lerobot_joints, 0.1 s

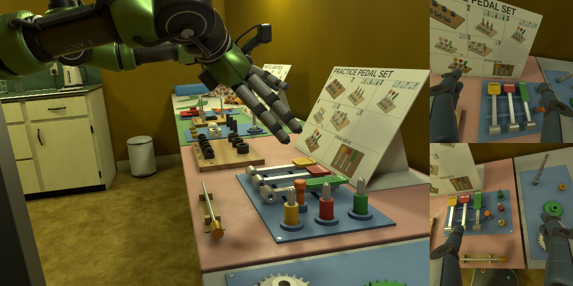R joints 0 -1 99 53 -78 62, 570 -105 220, 57 22 -80, 24 -97 -9, 126, tips 0 -75 146, 12 74 147, -12 74 147. L joints 13 -3 94 66 -61 47, 619 221 232, 80 -4 -59, 8 -98 18, 126, tips 0 75 145, 12 -74 147, -12 -74 147. Torso joints 780. Base. Camera 522 -649 325, -9 96 -25, 99 7 -8
{"right_j1.pos": -0.4, "right_j2.pos": -0.6, "right_j3.pos": 98.8, "right_j4.pos": 53.2, "right_j5.pos": -78.1, "right_j6.pos": 62.3, "right_grip.pos": 100, "right_thumb_x.pos": 0.0, "right_thumb_y.pos": -74.8, "right_thumb_z.pos": 145.6, "right_index_x.pos": 11.5, "right_index_y.pos": 73.6, "right_index_z.pos": 146.7, "right_middle_x.pos": -11.5, "right_middle_y.pos": 73.6, "right_middle_z.pos": 146.7, "left_j1.pos": 13.2, "left_j2.pos": -3.0, "left_j3.pos": 94.4, "left_j4.pos": 66.5, "left_j5.pos": -60.6, "left_j6.pos": 47.1, "left_grip.pos": 100, "left_thumb_x.pos": 0.0, "left_thumb_y.pos": 75.2, "left_thumb_z.pos": 145.4, "left_index_x.pos": 11.5, "left_index_y.pos": -74.1, "left_index_z.pos": 146.5, "left_middle_x.pos": -11.5, "left_middle_y.pos": -74.1, "left_middle_z.pos": 146.5, "t1.pos": 780.4, "forward.pos": 0.0, "left.pos": 0.0, "turn_left.pos": 0.0}

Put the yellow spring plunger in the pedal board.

{"right_j1.pos": -1.6, "right_j2.pos": -0.8, "right_j3.pos": 99.3, "right_j4.pos": 52.5, "right_j5.pos": -77.4, "right_j6.pos": 63.2, "right_grip.pos": 100, "right_thumb_x.pos": 0.0, "right_thumb_y.pos": -74.8, "right_thumb_z.pos": 145.6, "right_index_x.pos": 11.5, "right_index_y.pos": 73.6, "right_index_z.pos": 146.8, "right_middle_x.pos": -11.5, "right_middle_y.pos": 73.6, "right_middle_z.pos": 146.8, "left_j1.pos": 14.4, "left_j2.pos": -2.9, "left_j3.pos": 94.1, "left_j4.pos": 67.2, "left_j5.pos": -61.5, "left_j6.pos": 46.3, "left_grip.pos": 100, "left_thumb_x.pos": 0.0, "left_thumb_y.pos": 75.2, "left_thumb_z.pos": 145.4, "left_index_x.pos": 11.5, "left_index_y.pos": -74.1, "left_index_z.pos": 146.5, "left_middle_x.pos": -11.5, "left_middle_y.pos": -74.1, "left_middle_z.pos": 146.5, "t1.pos": 780.4, "forward.pos": 6.0, "left.pos": -25.9, "turn_left.pos": 2.1}
